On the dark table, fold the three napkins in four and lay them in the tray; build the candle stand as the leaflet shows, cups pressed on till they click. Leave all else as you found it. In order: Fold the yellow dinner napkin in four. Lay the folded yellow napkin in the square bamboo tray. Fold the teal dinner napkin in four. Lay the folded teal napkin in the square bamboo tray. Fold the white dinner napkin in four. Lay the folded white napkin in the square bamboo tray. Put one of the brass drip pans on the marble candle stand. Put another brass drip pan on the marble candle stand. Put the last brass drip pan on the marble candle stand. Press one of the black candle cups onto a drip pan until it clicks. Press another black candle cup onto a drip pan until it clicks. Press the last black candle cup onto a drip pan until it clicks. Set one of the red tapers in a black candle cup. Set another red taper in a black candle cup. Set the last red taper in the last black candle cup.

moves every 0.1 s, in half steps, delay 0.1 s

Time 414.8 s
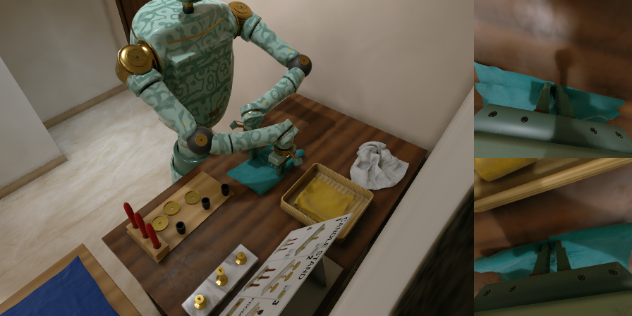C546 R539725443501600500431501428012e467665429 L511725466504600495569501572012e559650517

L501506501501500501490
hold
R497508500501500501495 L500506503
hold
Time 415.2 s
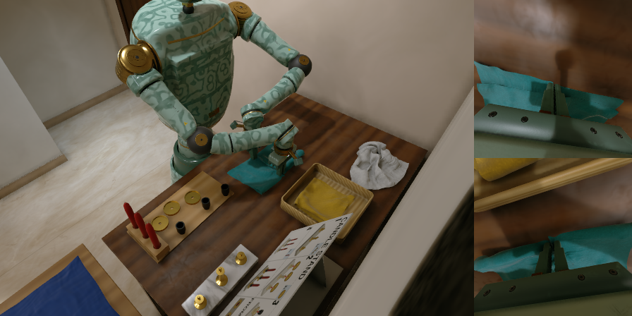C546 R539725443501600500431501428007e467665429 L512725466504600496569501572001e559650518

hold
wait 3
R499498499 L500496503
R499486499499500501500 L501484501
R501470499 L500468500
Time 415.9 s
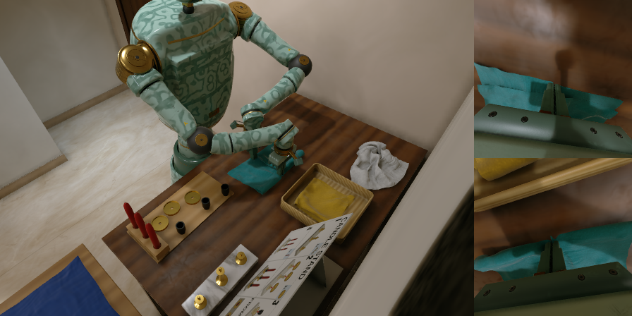C546 R539724443501600501431501428002e467665429 L512725466504600496569500572001e560650518

R500456500 L500456500
R500450500 L499452499e509476498
R500452500 L499452499
R501454499 L500454500
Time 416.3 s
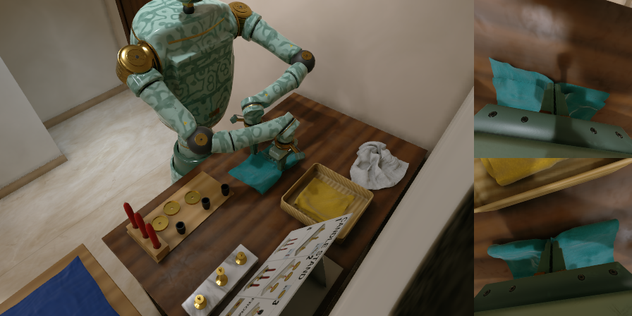C546 R539716443501600500431500428002e468663426 L512716466504600496569500572001e561645517

R501456499 L500454500
R500466500 L500466500
R500478500 L500480500
R500490500 L500490500
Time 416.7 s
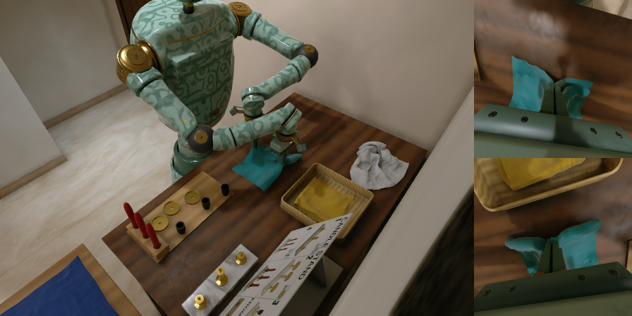C546 R539707443501600500431500428002e469659424 L512707466504600496569500572001e563639516

hold
hold
hold
R499490501 L499490501
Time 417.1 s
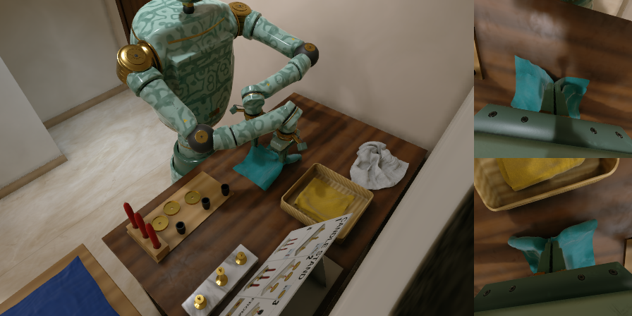C546 R539706443500600500431500428002e469658424 L512706466504600496569500572001e563638516

R499476499 L499476501
R499456496500502500500 L501456499500502500500
R500440497501504499500 L501440499501504499500
R500430494501506499500 L504432499503508497500
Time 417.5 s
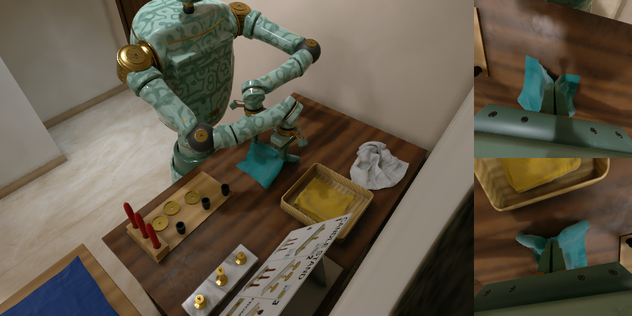C546 R539699442501600500430501429002e470656422 L512699466504600496570500572001e564634515

R499428490503510497500e505464479 L509428498503512497500
R501430483504518496500e501464475 L514428498504518496500
R500432479504524496500e498462472 L523432498506524495500
R498444474506530495500 L529444496505530493500
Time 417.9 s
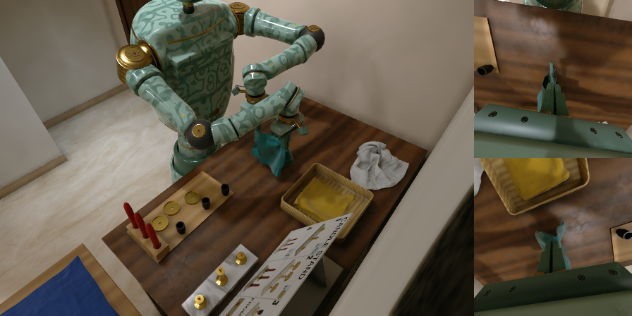C546 R539684440504600502423504437002e470648417 L515684466507600498577496563001e566622514

R497454473506534492500 L531456496506532492500
R497464473506536492500 L533464494506534492500
R497470473505534493500 L534468493506536492500e504490507
R498472474503534492500 L536472492505536490500e504496507
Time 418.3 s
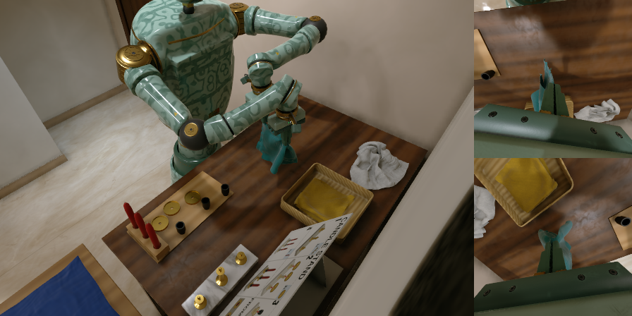C546 R539675434511599505410512458002e467642410 L522675464512599500590489542001e567614516

R497474476503536492500 L537476490505536490500
R497478476502536490500 L537478488503534489500
R497480476502534490500 L539480486503534489500
R498482477502534490500 L540482482502534487500
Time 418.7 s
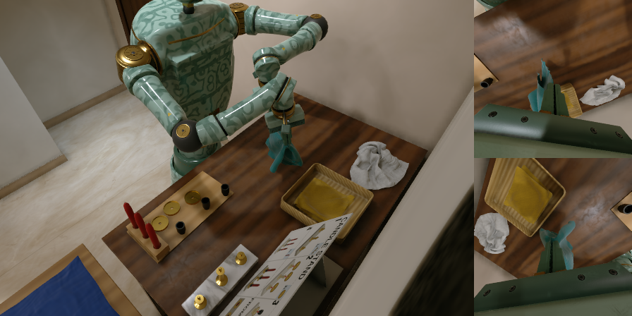C546 R538669428519598503403519484002e463640406 L531669462519598498597482517001e568613517

R498482477501536489500 L541484479501534489500
R500484476499536487500 L542484478501536489500
R501486477499534487500 L544486477499536487500
R502486479498534489500e490502495 L545486475498534486500e504526507
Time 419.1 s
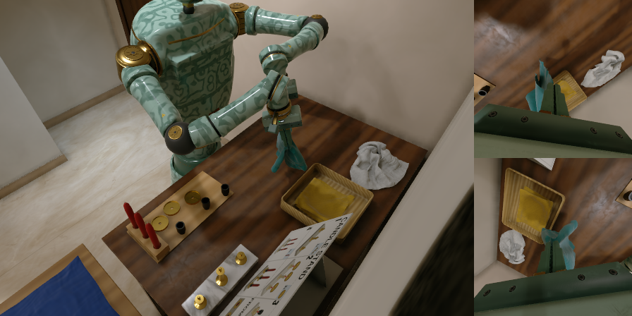C546 R538666423528596497404528509002e459638402 L540666457526596493596473490001e568614519

R504486480498534489500 L545488472498534486500
R507490478498534489500 L547488468496534487500
R510492475495534488500 L548490464496534487500
R514494474494534487500 L551494458495532486500
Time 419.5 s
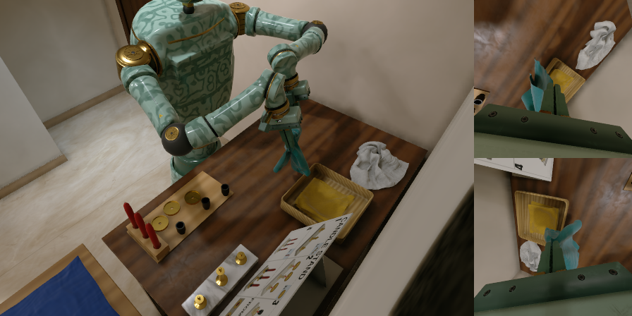C546 R540663418535593487413537533002e457638401 L550663450532593483587464467001e569620521

R520494471492534485500 L556498454494532484500
R527496467492532485500 L559500449491532484500
R534498463491528487500 L563500445491528484500
R537500461489524488500 L563500445489524485500
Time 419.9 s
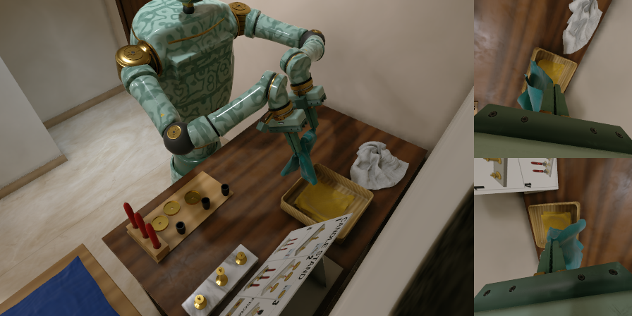C546 R545662411539588473428547550002e458638402 L562663439536588471573453450001e569629521

R536500462489520488500 L556500449491520487500
R528500472492514491500 L539498462492514491500
R516498482495508494500 L524498476493508493500
R507498493 L510496488496504496500
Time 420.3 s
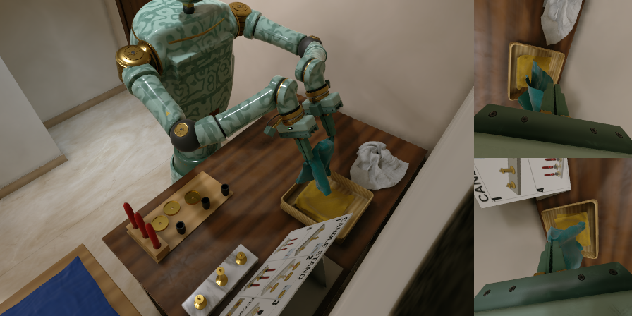C546 R552663404541583463438555556002e462638405 L573663429539584461562445444001e567633520

R501498499 L502498496
hold
hold
hold
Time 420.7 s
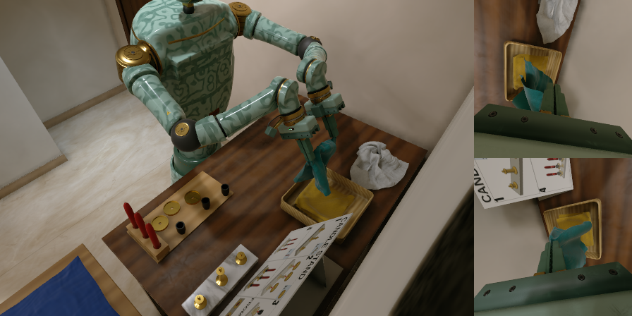C546 R552662403542582462439557556002e463638405 L574663428540583460561444444001e567634519

hold
hold
hold
hold
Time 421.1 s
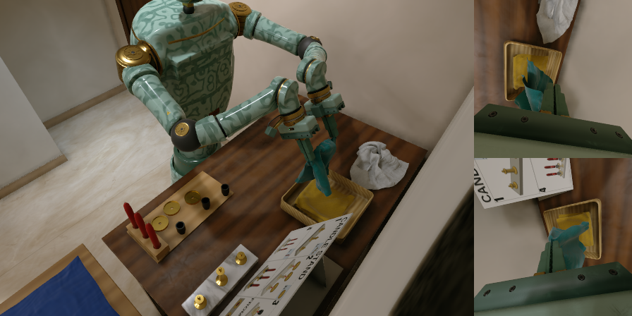C546 R552662403542583462439556556002e463638405 L574663428540583460561444444001e567634519

hold
hold
hold
hold
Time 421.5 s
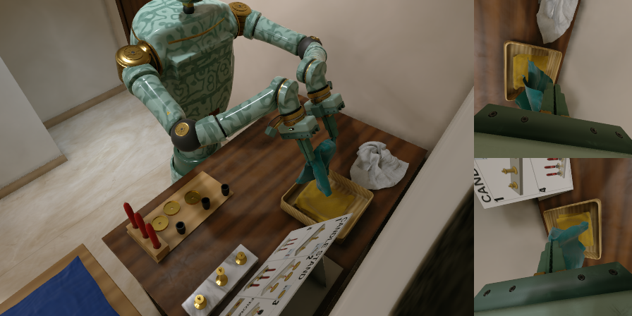C546 R552662403542583462439556556002e463638405 L574663428539583460561444444001e567634519

hold
hold
hold
R498494504 L494498503496502504500
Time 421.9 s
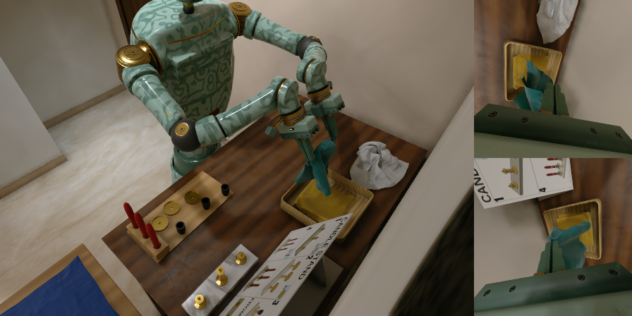C546 R552662403542583462439556556002e463638405 L574663428539583460561444444001e567634519

R495486507500502500500 L488496505490502507500
R492476512501502501500 L481496512482502513500
R491468517501502504500 L472496514478504520500
R489464521503500506500 L471494516475506523500e509534549
